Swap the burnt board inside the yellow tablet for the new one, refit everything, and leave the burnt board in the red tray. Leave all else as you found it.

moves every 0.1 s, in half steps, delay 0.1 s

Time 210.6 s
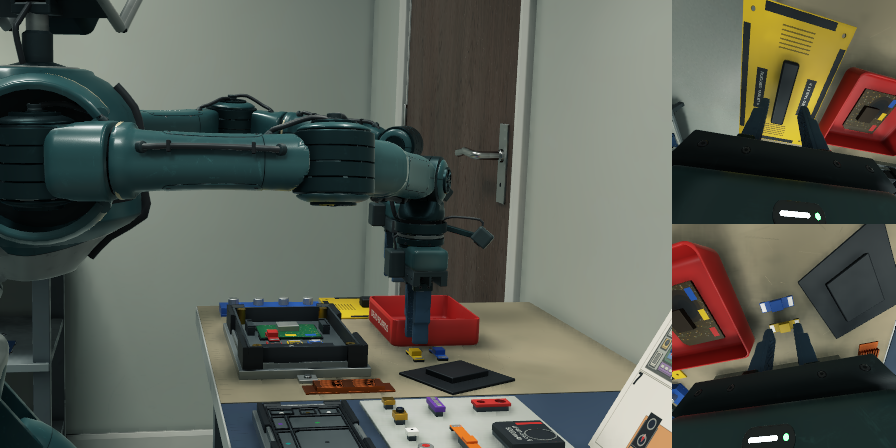C508 R530588580500600500520500402027e500523511 L526582652499600499520500402041e455522677

R500514500
R500506500
R500502500
R500500500500498500480
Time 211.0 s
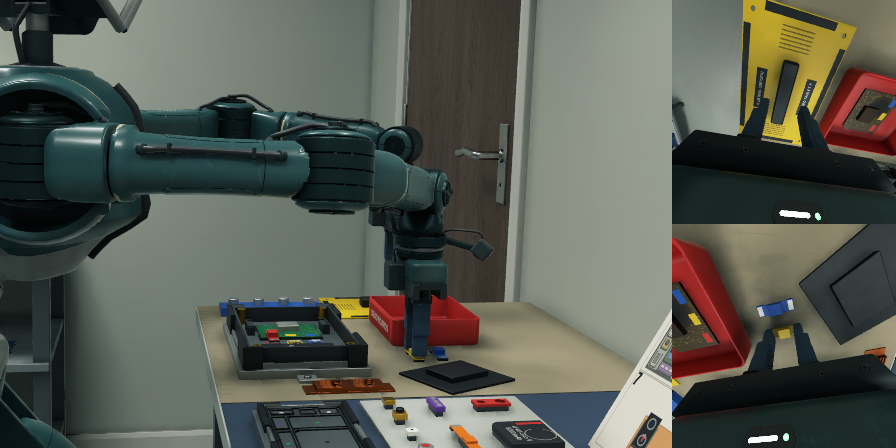C508 R530591580500600500520500402027e500525511 L526582652499600499519500402041e455522677

R500500500
hold
hold
R500498500
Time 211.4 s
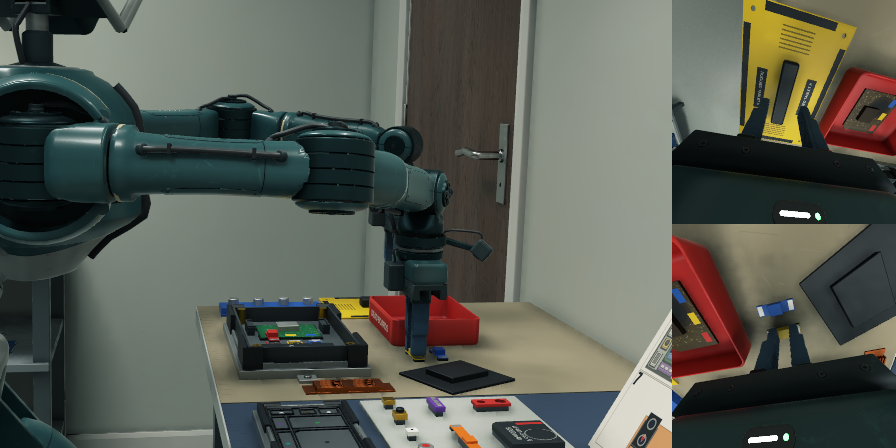C508 R530591580500600500520500402015e500525511 L526582652499600499519500402041e455522677

R500482500
R498462500
R490444501e500464498
R478438500
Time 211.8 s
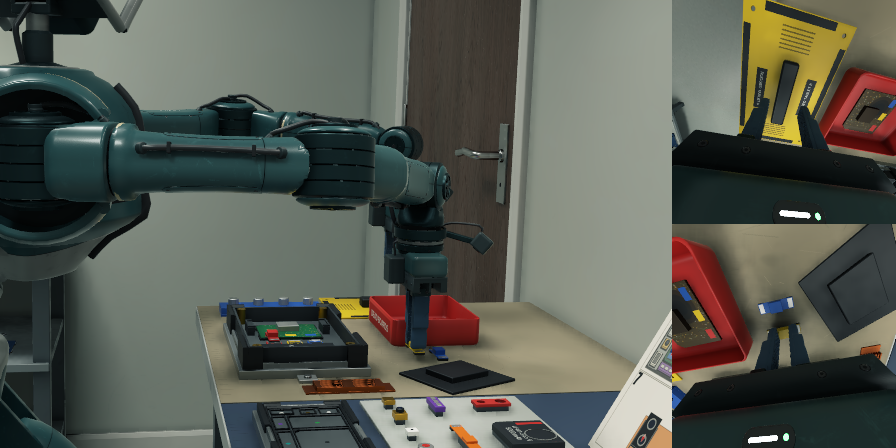C508 R530588580500600500521500402015e500523511 L526582652499600499519500402041e455522677

R448450500
R418470502
R402488503
R400496503500502502500
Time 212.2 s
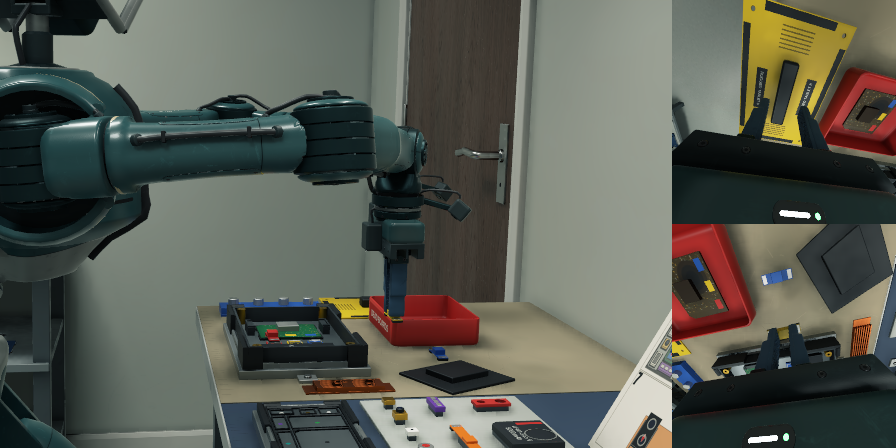C508 R519578580501600500521500402015e500517507 L526582652499600499519499402041e455522677

R400500503
R402502501
R416506502
R432510501
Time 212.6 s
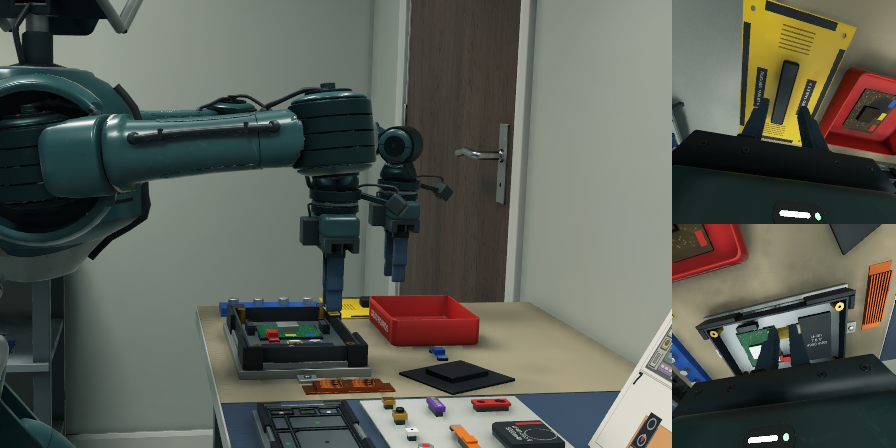C508 R498577580500600500520500402015e500515506 L526582652499600499520499402041e455522677

R456518501
R476524500e502506506
R492518501e499500508
Re500498502
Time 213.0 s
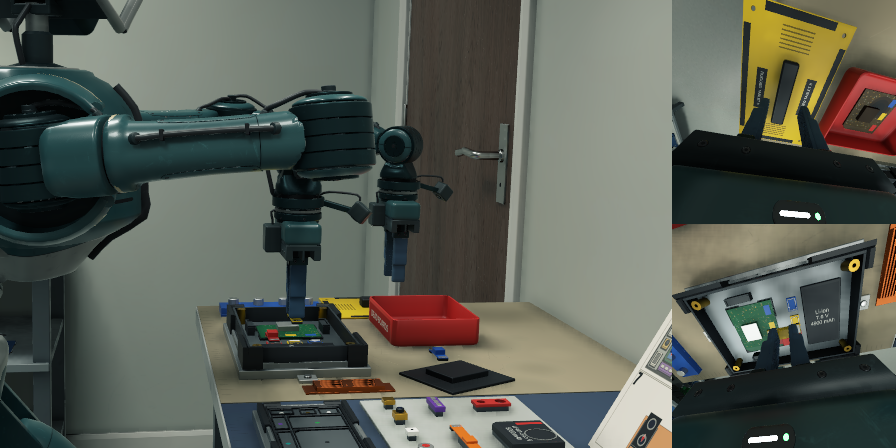C508 R488581580500600500520500402015e500516507 L526582652499600499519499402041e455522677

hold
hold
R500510498
R502518498
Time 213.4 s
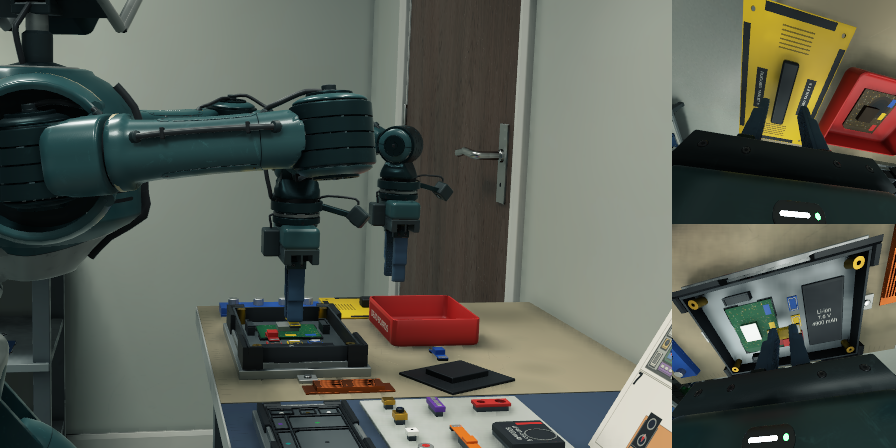C508 R488582580500600500520500402015e500516507 L526582652499600499519500402041e455522677

R502518498
R500512498
R500510500
R500508500
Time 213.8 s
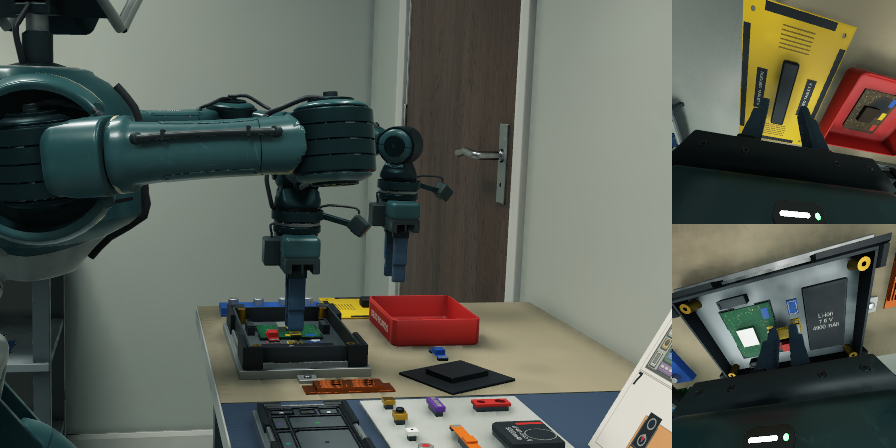C508 R488585580500600500520500402015e500517507 L526582652499600499519500402041e455522677

R500510500
R500512500
R500514500
R500518498
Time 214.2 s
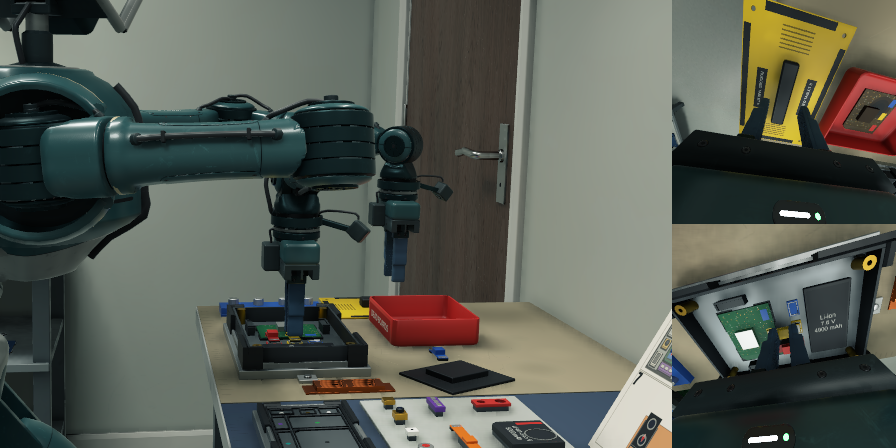C508 R488587580500600500520500402015e500518507 L526582652499600499520500402041e455522677

hold
hold
R500510498
R500504498
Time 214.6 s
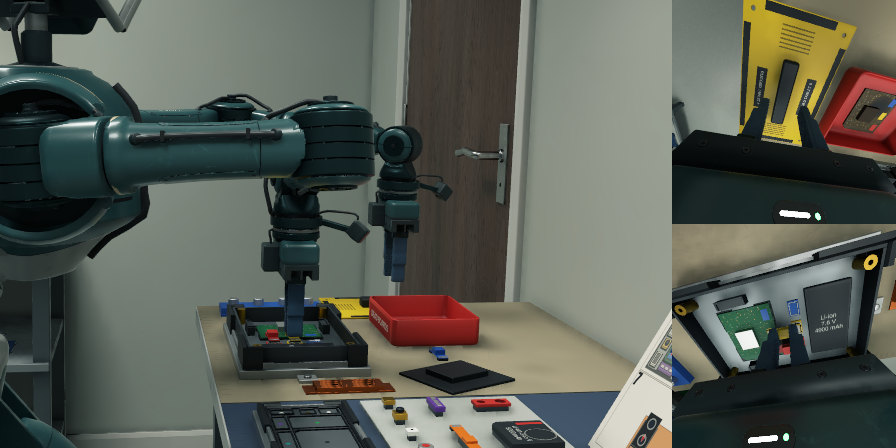C508 R488587580500600500520500402015e500518507 L526582652500600499519500402041e455522676

R500502498
hold
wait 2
R500502498500500500512
hold
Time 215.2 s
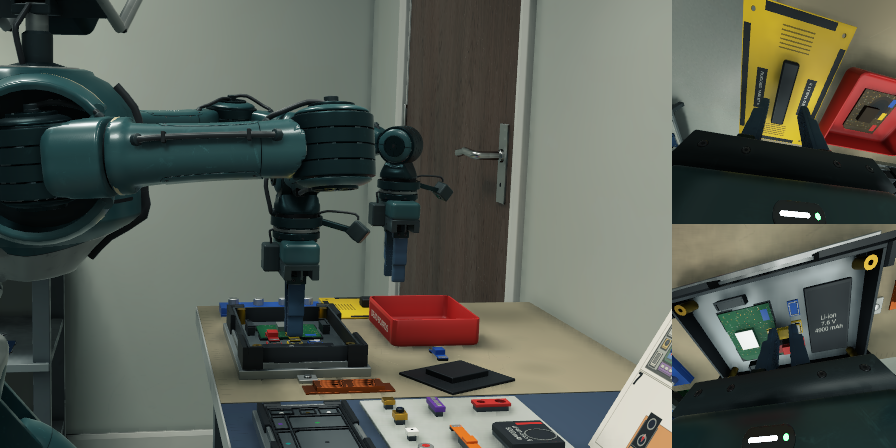C508 R488587580500600500520500402015e500518507 L526582652499600499520499402041e455522677

hold
hold
R500496500
R500480500
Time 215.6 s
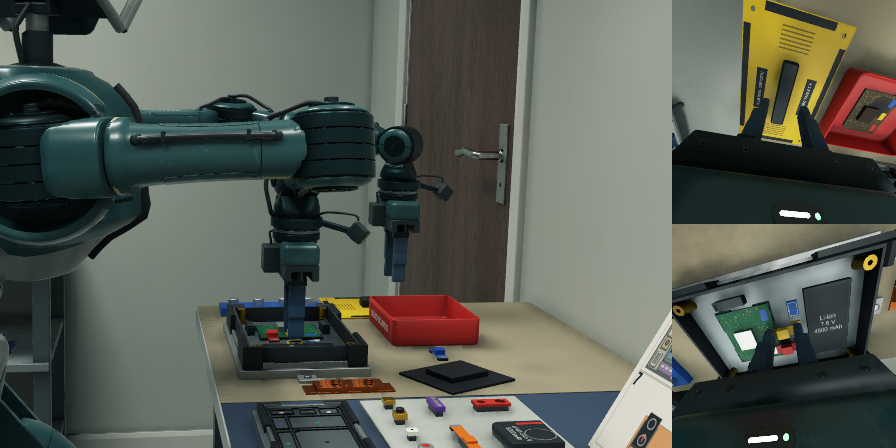C508 R488587580500600500520500402027e500519507 L526582652499600499519500402041e455522676

R506462500
R530456502
R560460502
R586476504
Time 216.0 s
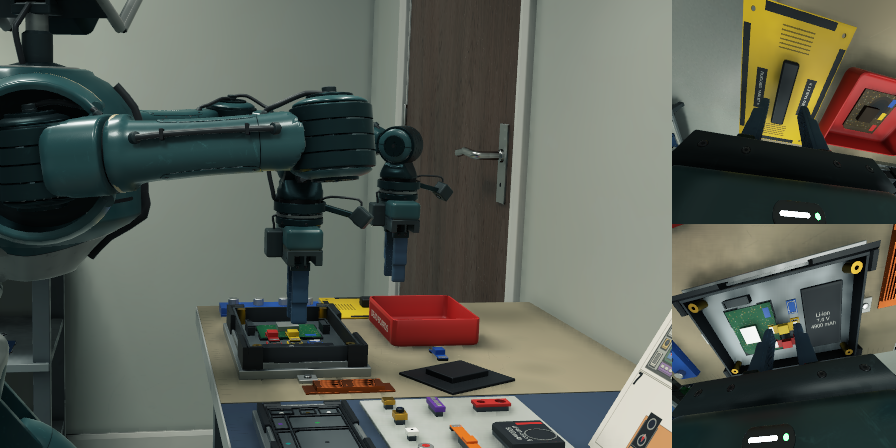C508 R490581580500600500520500402027e500516506 L526582652499600499519500402041e455522677

R602490503
R610500504
R612502502498500498500
R610502504
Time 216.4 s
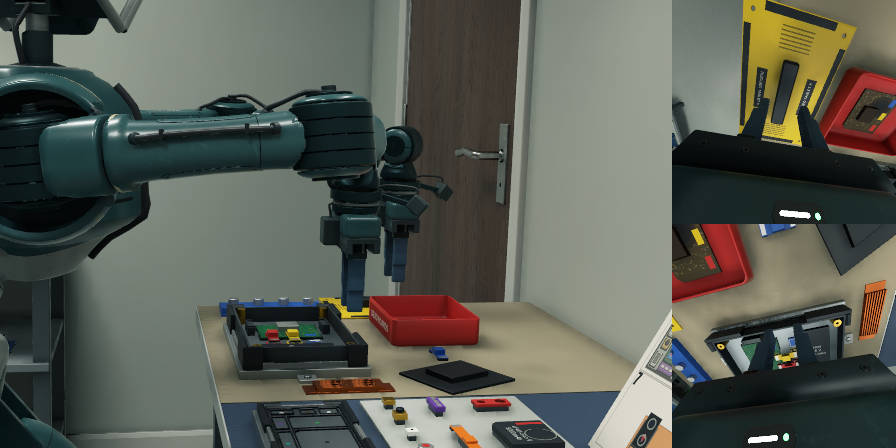C508 R511577581499600500520501402027e500516507 L526582652499600499519500402041e455522677

R606502504
R594508503
R576518502
R546526501
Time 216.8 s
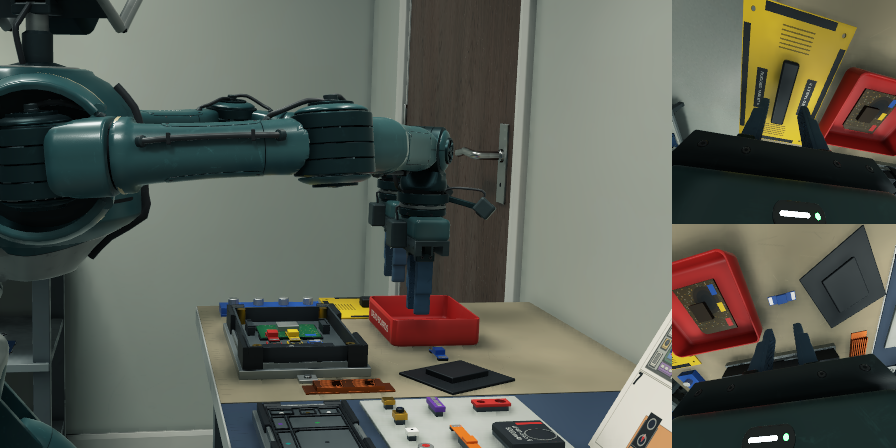C508 R532578581500600500520500402027e500519514 L526582652499600499520500402041e455522677

R518532501
R502522502
hold
hold
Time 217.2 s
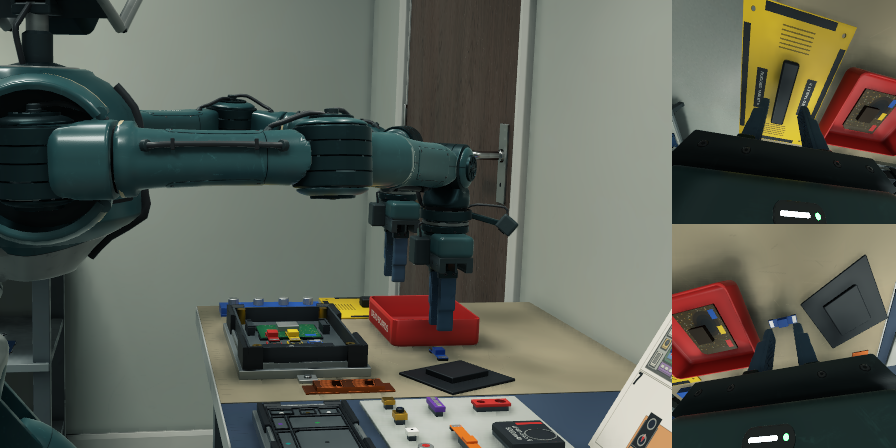C508 R538583582500600500520500402027e500522518 L526582652499600499519500402041e455522677

R500500500
R502504500
R500516500
R500530500
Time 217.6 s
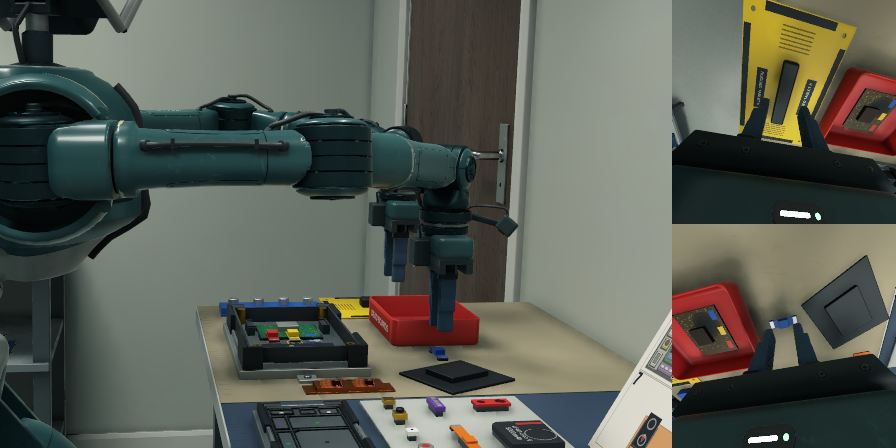C508 R539583582501600500520500402027e500522518 L526582652499600499520500402041e455522677

R500536500
R500534502
R500524502
R500514500
